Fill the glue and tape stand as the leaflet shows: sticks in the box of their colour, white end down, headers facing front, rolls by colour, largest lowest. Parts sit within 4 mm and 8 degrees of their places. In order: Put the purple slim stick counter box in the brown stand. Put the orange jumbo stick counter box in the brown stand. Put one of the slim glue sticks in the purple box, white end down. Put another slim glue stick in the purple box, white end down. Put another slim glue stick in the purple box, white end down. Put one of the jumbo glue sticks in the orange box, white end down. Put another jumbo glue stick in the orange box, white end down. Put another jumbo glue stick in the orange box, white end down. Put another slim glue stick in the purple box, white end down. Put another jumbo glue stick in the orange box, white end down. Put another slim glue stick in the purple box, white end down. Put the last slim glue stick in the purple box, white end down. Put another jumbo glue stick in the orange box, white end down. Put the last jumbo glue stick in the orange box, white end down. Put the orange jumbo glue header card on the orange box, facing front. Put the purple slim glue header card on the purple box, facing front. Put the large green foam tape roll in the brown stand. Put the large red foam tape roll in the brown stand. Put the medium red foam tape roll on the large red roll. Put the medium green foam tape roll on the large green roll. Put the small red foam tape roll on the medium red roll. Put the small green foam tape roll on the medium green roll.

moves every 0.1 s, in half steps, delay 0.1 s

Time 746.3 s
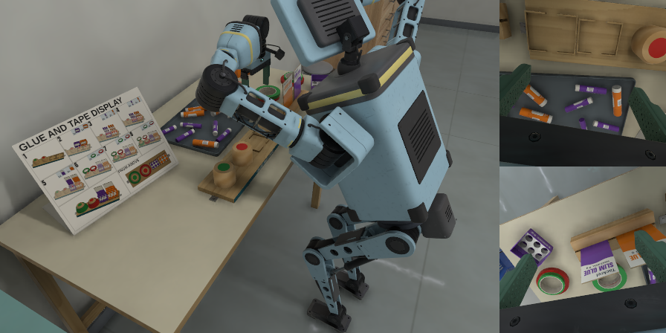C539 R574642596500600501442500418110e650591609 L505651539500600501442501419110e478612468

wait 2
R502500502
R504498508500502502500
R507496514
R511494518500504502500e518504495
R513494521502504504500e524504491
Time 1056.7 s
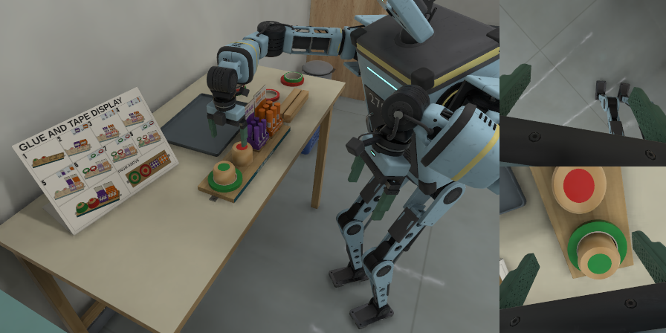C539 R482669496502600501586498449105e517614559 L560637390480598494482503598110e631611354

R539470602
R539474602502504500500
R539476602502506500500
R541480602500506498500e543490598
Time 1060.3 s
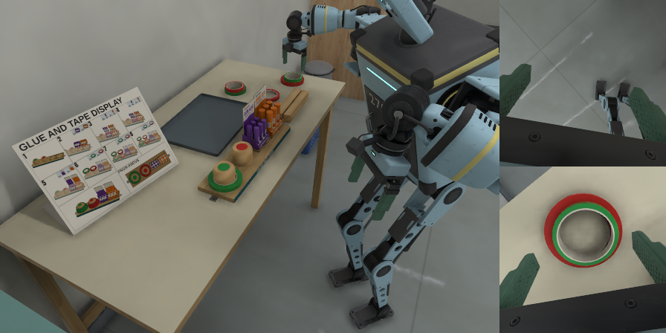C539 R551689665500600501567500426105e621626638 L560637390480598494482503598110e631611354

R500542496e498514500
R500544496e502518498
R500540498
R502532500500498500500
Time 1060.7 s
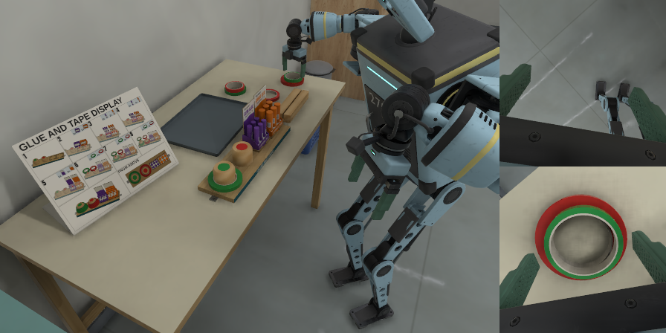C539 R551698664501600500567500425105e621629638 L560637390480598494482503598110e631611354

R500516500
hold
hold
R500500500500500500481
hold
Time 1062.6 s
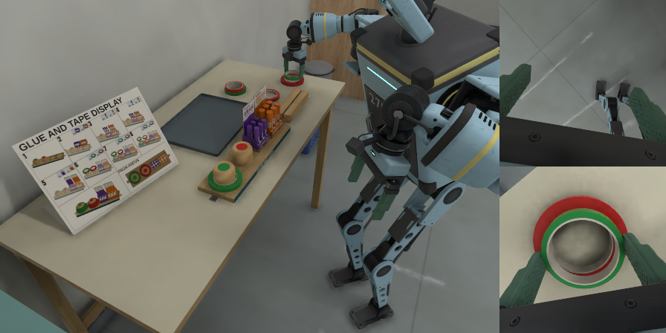C539 R551698664500600500567500426086e621628638 L560637390480598494482503598110e631611354

R552476453500480498500e563498479
R567492439500474498500
R573504432500474498500
R571510435502474498500
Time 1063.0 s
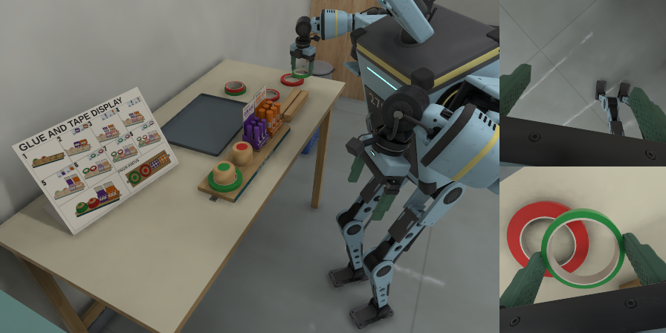C539 R561692654501600501577500436086e634627634 L560637390480598494482503598110e631611354

R563518443500476498500e559474467
R552526451500478498500e535440478
R533530468500486498500e504428496
R515532487e484450507
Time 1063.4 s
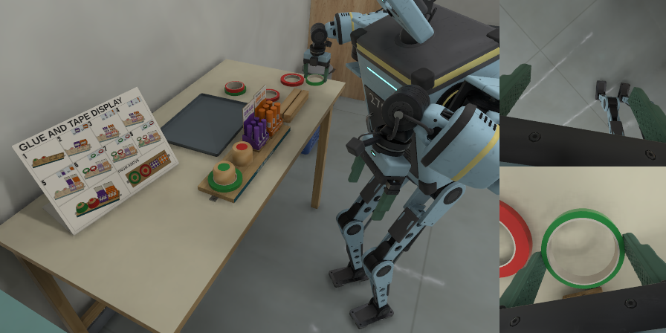C539 R575696641501600503587500451086e646619627 L560637390480598494482503598110e631611354

R504522498498498500500e488478507
R500508500e496494502
hold
hold
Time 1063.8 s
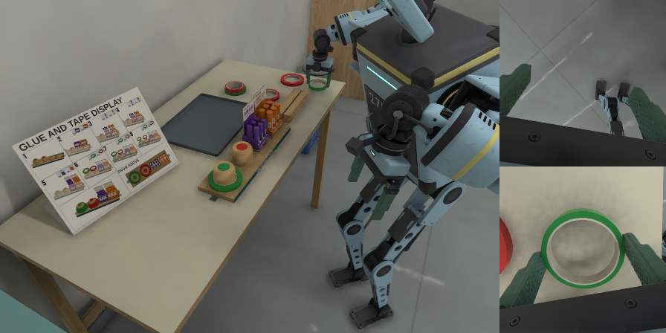C539 R577700640502600503588500453086e644612628 L560637390480598494482503598110e631611354

R500506500e494494502
R500514500e488490505
R500518500e486488507
R500516500500500500516e486490507
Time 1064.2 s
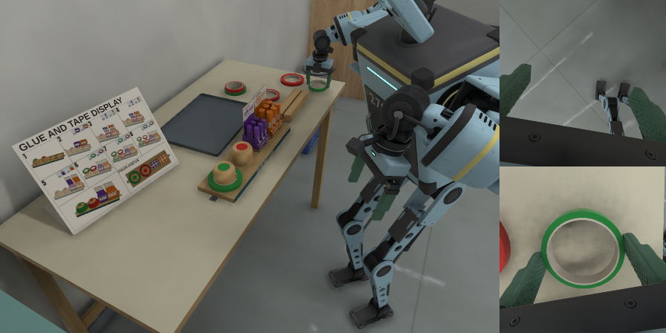C539 R577701640502600503588500453086e643611628 L560637390480598494482503598110e631611354

Re492494504
R500502500
hold
hold
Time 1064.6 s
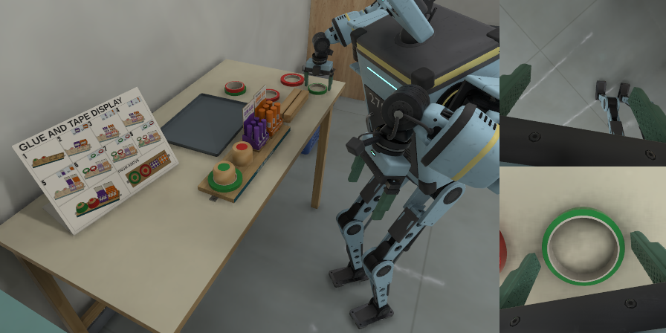C539 R577704640502600503588500453102e641610629 L560637390480598494482503598110e631611354

hold
R500480500e496474496
R496458502500498500508e492454494
R478450509500492500500e486464501
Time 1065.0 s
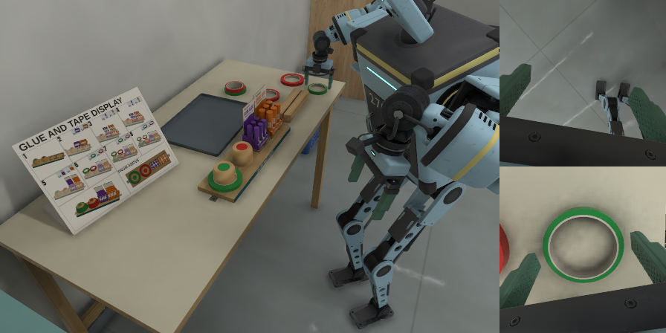C539 R577701640502600503588500453102e641607629 L560638390480598494482503598110e631611354

R457452520498486500500
R432472537496478500500
R412494546496470500500
R408504546496470500500e422532536
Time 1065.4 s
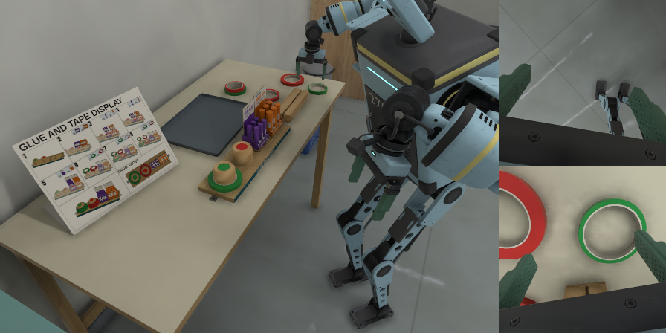C539 R566692646501600502594500466110e634603632 L560637390480598494482503598110e631611354

R418504542498472500500e433530527
R439502533500480502500
R461502522500486500500
R480500511
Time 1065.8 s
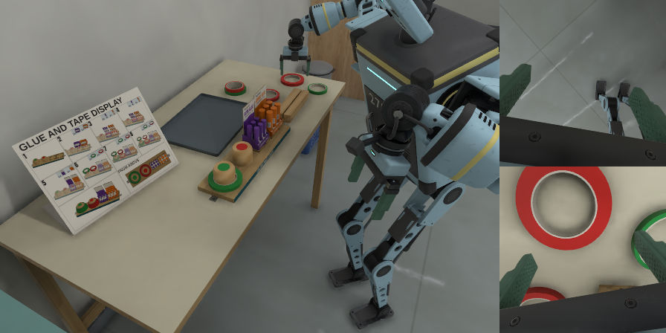C539 R550693654500600500599500484110e619609638 L560637390480598494482503598110e631611354

R494500502
R500500500500500502500
hold
hold
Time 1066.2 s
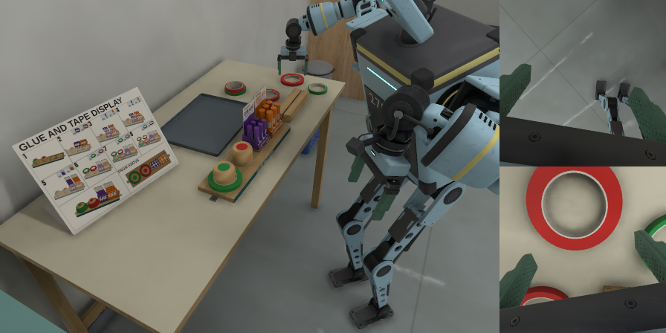C539 R548693655500600500599500486110e617610639 L560637390480598494482503598110e631611354

R502518500
R502534502
R500542504
R500542504
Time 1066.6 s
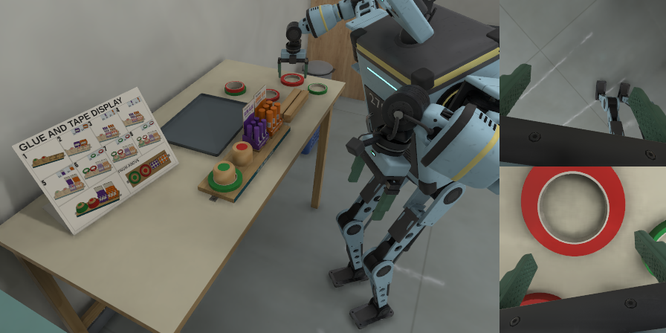C539 R548698655500600500599500486110e616610639 L560637390480598494482503598110e631611354

R502536508
R502526510
R500514508
hold
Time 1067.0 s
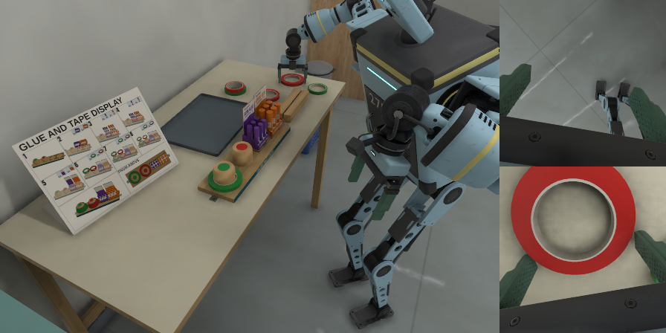C539 R549705657500600500599500486110e613612640 L560637390480598494482503598110e631611354

R500500500
R500500498500498500497
hold
R500500500500500500497
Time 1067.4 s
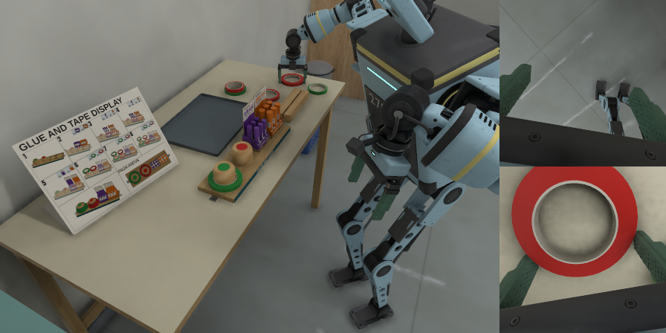C539 R548705657500600500599500487107e612612640 L560637390480598494482503598110e631611354

hold
hold
R500500500500500500497
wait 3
R500500500500500500497
R500500500500500500496
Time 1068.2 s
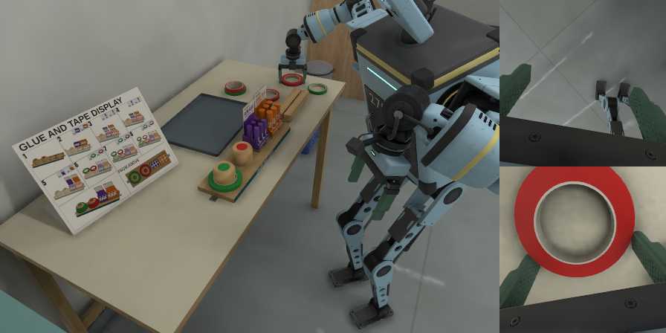C539 R548705657500600500599500486103e612612640 L560637390480598494482503598110e631611354

R500500500500500500508
R500500500500500500508
hold
hold
R500500500500500500508
hold
hold
R500500500500500500508
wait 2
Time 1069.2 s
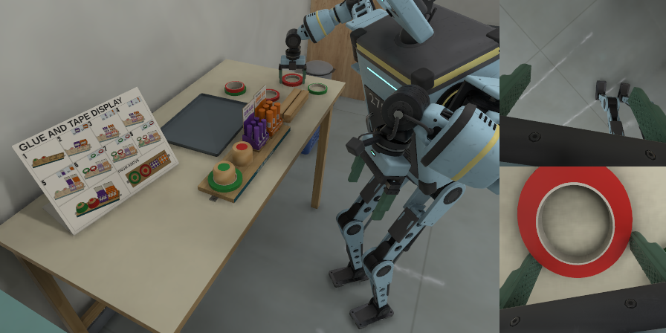C539 R548705657500600500599500487099e612612640 L560637390480598494482503598110e631611354

hold
R500478500500500500508e510502500
R500456496
R499436484500502500500
R498422466
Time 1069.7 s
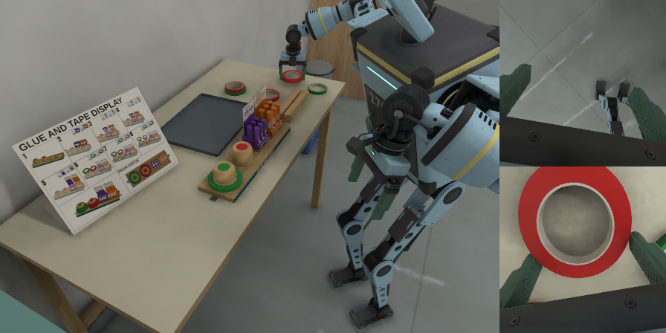C539 R549699657500600500599500486098e615612639 L560637390480598494482503598110e631611354

R496414448500502500508
R495416436500504500500e524480491
R495416432500504498500e518484491
R495416432500504498500e512484493
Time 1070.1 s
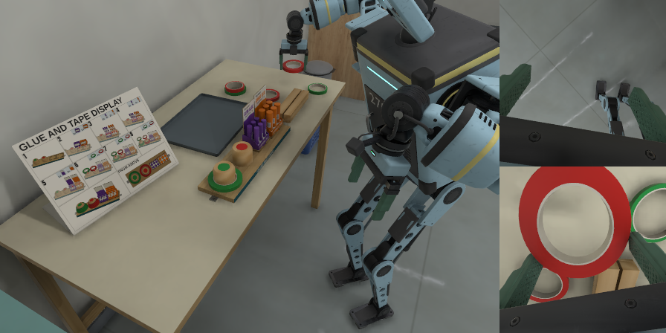C539 R548680645500600501599500484097e620606637 L560637390480598494482503598110e631611354

R493418428498504500500
R488420424498504500508
R486428419500504500500
R482436413500504500500
